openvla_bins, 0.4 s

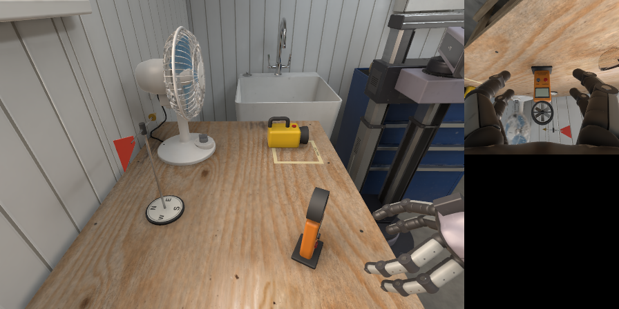R 256 154 392, -51 48 72, -52 49 -70, 101, tips 18 -58 147, 18 59 147, -18 58 147, -18 -58 147. Camera 1314, -4 -83 -55

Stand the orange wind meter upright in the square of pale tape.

109 125 141 124 131 123 158 128 138 128 128 118 128 128 118 128 128 138 128
